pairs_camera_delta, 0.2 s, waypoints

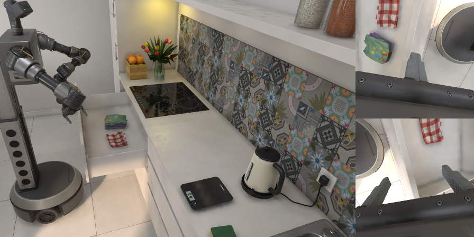R -706 -3 1863, 23 66 72, 89 -45 12, 110. L -839 -137 2105, 29 86 43, -90 39 -17, 0. Base. Camera 1323, 6 -87 -50

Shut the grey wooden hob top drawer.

R: position x=+0 y=+0 z=+0 | L: position x=-2 y=+13 z=+10 rotation rx=+0.6 ry=+0.7 rz=-1.1 | base forward=+0 left=+0 turn_left=+0.0
